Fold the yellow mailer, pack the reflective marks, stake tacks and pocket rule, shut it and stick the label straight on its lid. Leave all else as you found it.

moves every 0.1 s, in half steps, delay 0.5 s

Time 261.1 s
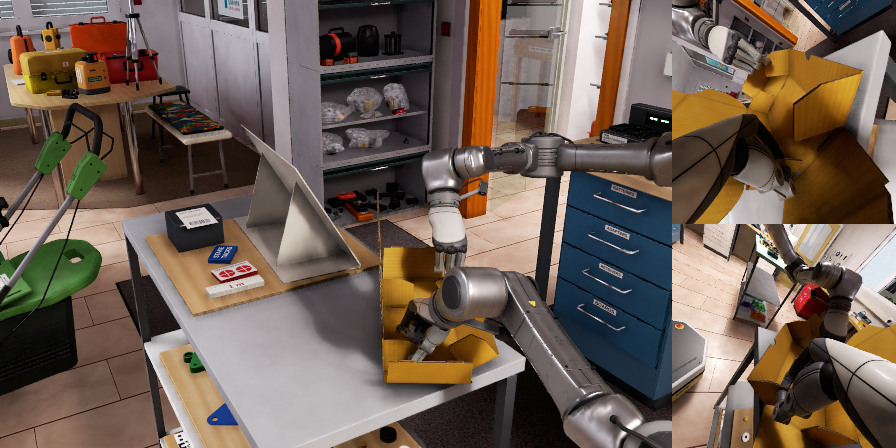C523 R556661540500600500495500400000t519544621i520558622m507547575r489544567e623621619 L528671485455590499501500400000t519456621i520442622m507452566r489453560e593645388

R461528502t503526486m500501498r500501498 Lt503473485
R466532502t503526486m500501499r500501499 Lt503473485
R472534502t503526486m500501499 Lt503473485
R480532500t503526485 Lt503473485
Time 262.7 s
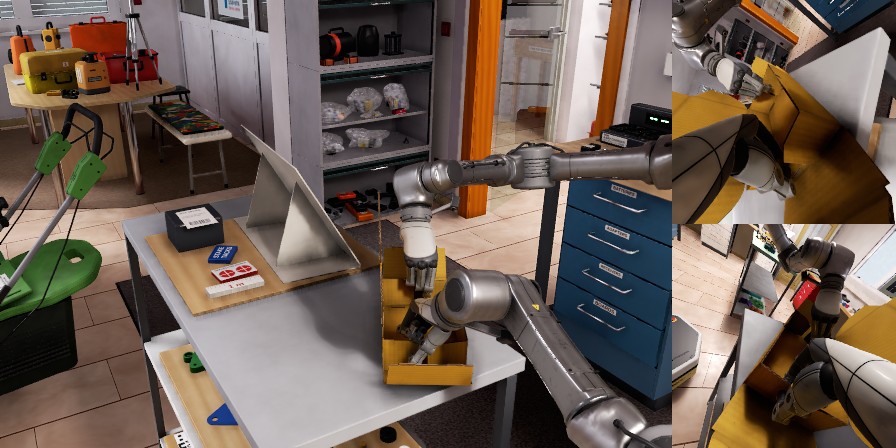C523 R542669539500600500496500400000t519544621i520557622m507549568r489546560e614625609 L529671485452588501500501400000t519456622i520442622m507451567r489453560e594646388

Rt503526486 L505504502509508524500t503473485
Rt503526486 L505506502507508525500t503473485
Rt503526486 L505506502507508525500t503473485
Rt503526485 L504506505504506524500t503473485
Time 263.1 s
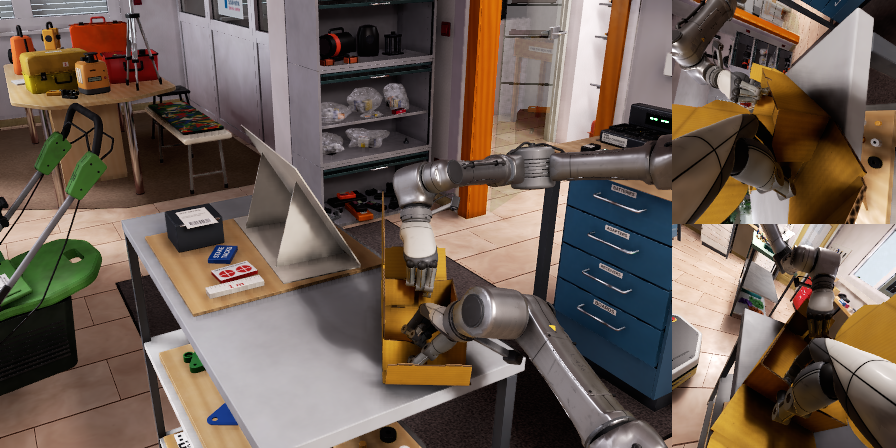C523 R542669539500600500496500400000t519544621i520557622m507549568r489546560e614625609 L528671485438578508495506400000t519456622i520442622m507451567r489453560e599651384

Rt502520490i503482489 L504506505502502523500t503473485
R503506501t501507497i501493497 L504506505t503473485
R503504501t500499500i499500500 L503506503499502507500t503473484
R503502503i500501500 L503508503t503473484
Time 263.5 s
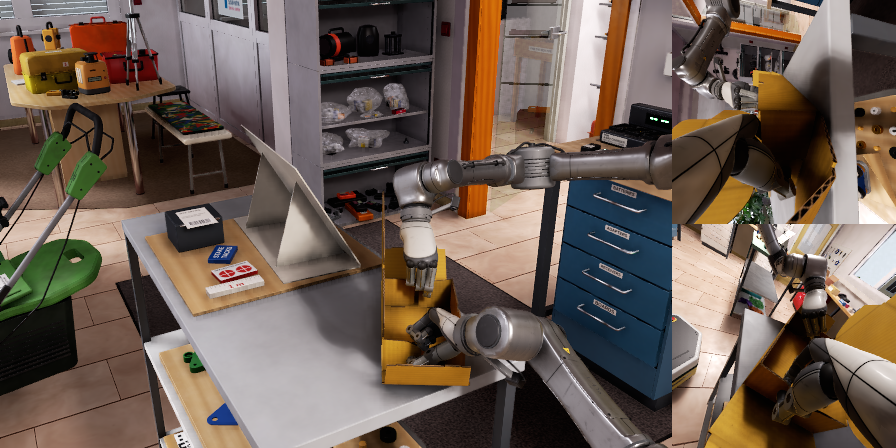C523 R542669539500600500496500400000t519544621i520557622m507549568r489546560e614625609 L528671485425565515488510401000t519456622i520442622m507451568r489453560e606658382

R503500503i500501500 Lt503473484
R501498502 Lt503473484
R500496500t500499500i500502500 Lt503473484
Rt499494500i499506500m500499502r500499502 Lt503473484
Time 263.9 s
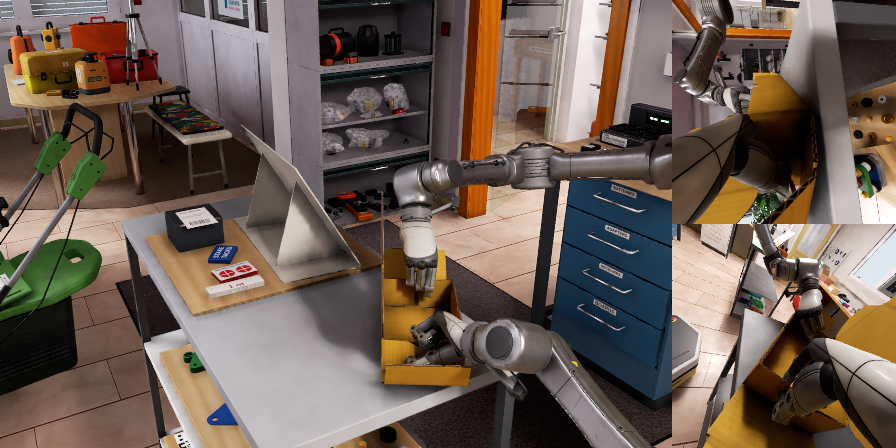C523 R542669539500600500496500400000t519543621i520557622m507549568r489546560e614625609 L528670485419556517487510401000t519456622i520442622m507451568r489453560e610663382

Rt498491500i498509501m500499506r500499505 Lt503473484
R503498501t499493501m500498508r500499506 Lt503473484
Rm500499508r500499506 Lt503473484
Ri500501501m500500506r500499506 Lt503473484
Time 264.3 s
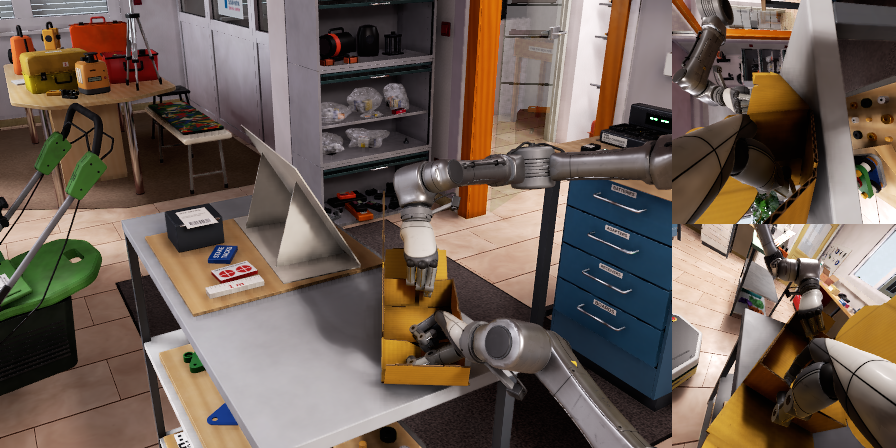C523 R542668540500600500496500400000t518542622i520559622m507549568r489546560e615625610 L528670485419557517486510401000t519456622i520443622m507451568r489453560e610662382

R500492500t500498500i500502501m500500502r500499505 Lt503473484
R495458498m500500502r500499503 Lt503473484
R490420502500502500500m500500502 Lt503473484
R490406522496502500500t500498500i500502500 Lt503473484
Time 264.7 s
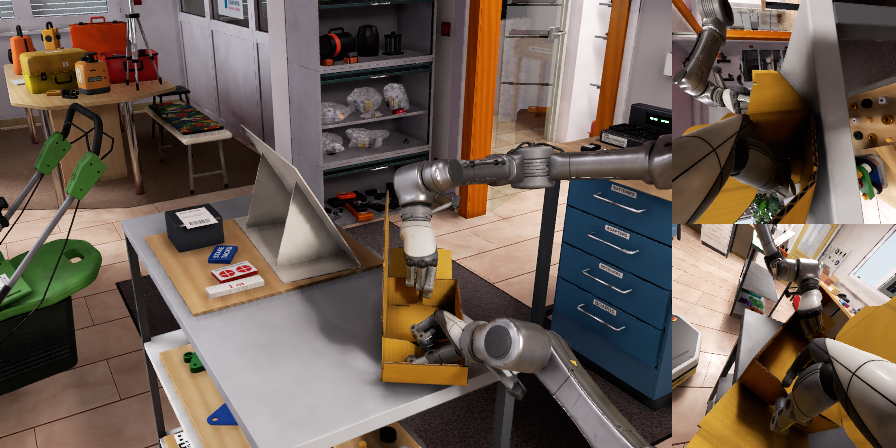C523 R542668540500600500496500400007t517534622i518567623m507547574r489545565e615624610 L528670486419557517486510402000t519456622i520443622m507451568r489453560e610662382

R495416546491504500500 Lt503473484
R498448573487504500500t499498500i499502500e522474529 Lt503473484
R501480594485506500500 Lt503473484
R499504604485506500500t500498500i500502500 Lt504473484
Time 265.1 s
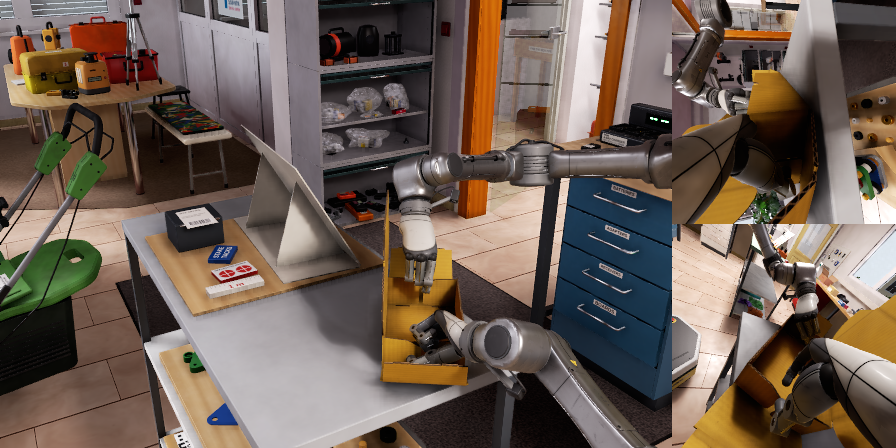C523 R541662540500600500495500400010t517532622i518569624m507547579r489544571e614623610 L528670486419557517486510402000t519456622i520443622m507451568r489453560e610662382

R497514605487506500500i500501500 Lt504473484
R496520603487506500500t500498500i500502500 Lt504473484
R499518595487506500500 Lt504473484
R501510559 Lt504473484
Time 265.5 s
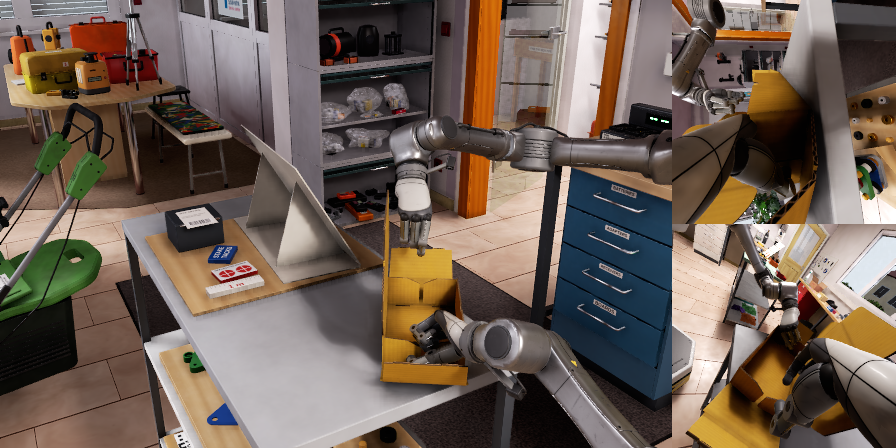C523 R540648551500600493493493401013t516530622i518571624m507547580r489543571e616615614 L528670485419556518486510402000t519456622i520443622m507451568r489453560e610662382

R501502522 Lt504473484
Lt504473484
Lt504473484
R503498497500500500500 Lt504473484
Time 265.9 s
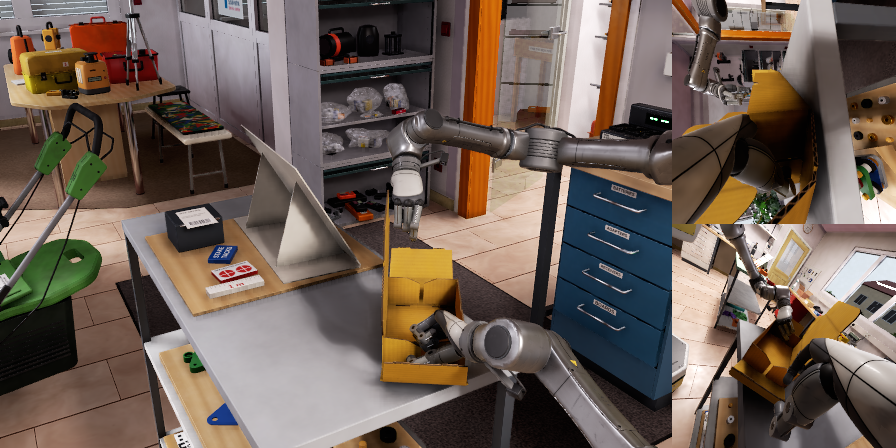C523 R539651573499598481488481402015t516528622i518573624m507547580r489543571e623617620 L528670486419557518486510402000t519456622i520443622m507451568r489453560e610662382

Lt504473484
R507518501498502501500 Lt504473484
R518550510496504500500 Lt504473484
R525576517494506501500e531536515 Lt504473484
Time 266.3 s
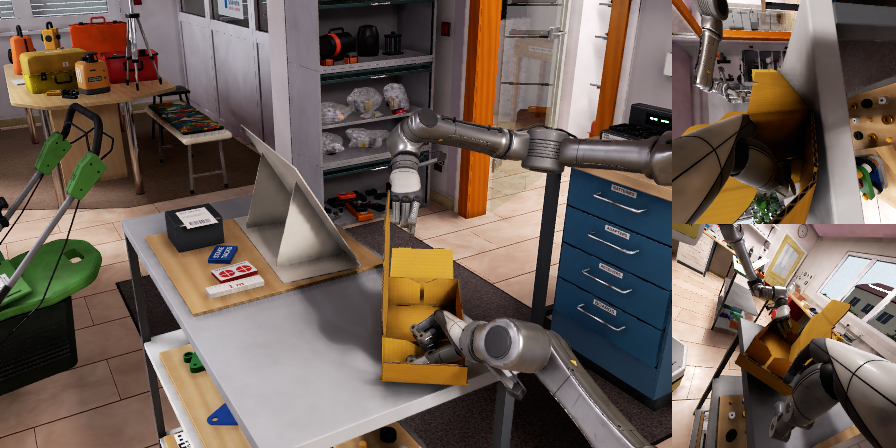C523 R539652578499598479487479403016t516528622i518574624m507547580r489543571e625618621 L528670486419557518486510402000t519456622i520443622m507451568r489453560e610662382

R528584518494508501500 Lt504473484
R522564499494506501500 Lt504473484
R508530465 Lt504473484
R498506442498502501500 Lt504473484
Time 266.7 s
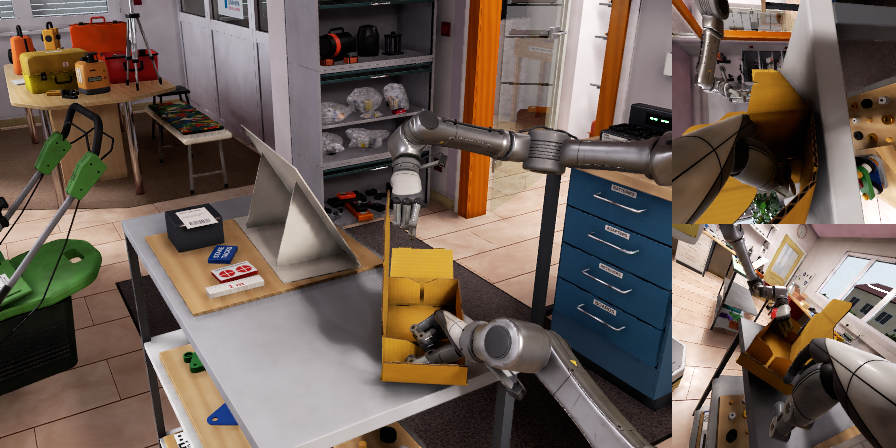C523 R540655578499598478486479403016t516528622i518574624m507547580r489543571e626619622 L528670486419556518486510402000t519456622i520443622m507451568r489453560e610662382

R495498436496500500500 Lt504473484
R497490444492500501500 Lt504473484
R495474456487500501500 Lt504473484
R497464460484500503500 Lt504473484
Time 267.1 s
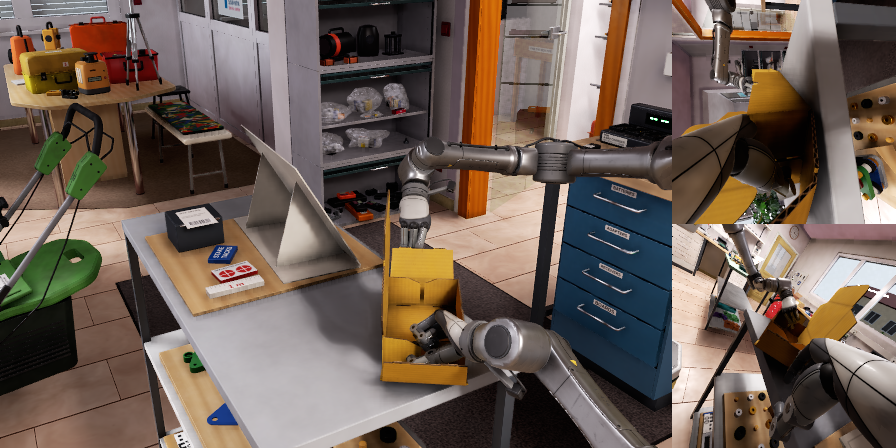C523 R544670580497596474482474405016t516528622i518574624m507547580r489543571e633627625 L528670486419556517486510402000t519456622i520443622m507451568r489453560e610662382

R496464458484500503500 Lt504473484
R497470455483500501500e489504490 Lt504473484
R496474453483500501500i499501500 Lt504473484
R496482449484500503500 Lt504473484
